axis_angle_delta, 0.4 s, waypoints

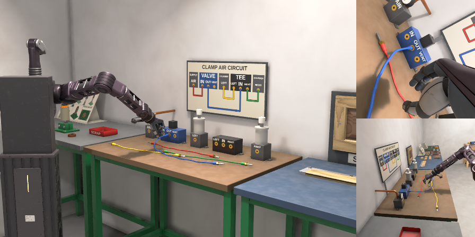R 98 -640 86, 5 -33 -94, 91 -37 18, 26, tips 13 20 104, 20 59 105, 5 59 105, -8 33 56, -17 33 50. Base. Camera -2173 -673 549, 99 -3 -16, -3 -100 0

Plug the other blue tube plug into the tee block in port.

position: -0.2 0.0 0.0; rotation: -0.33 0.46 0.82 2.3; gripper: 2.6; thumb: 0.0 -0.1 0.0; index: 0.0 0.0 0.0; middle: 0.0 0.0 0.0; ring: 0.0 0.0 0.0; little: 0.0 0.0 -0.1
base: 0.0 0.0 0.1
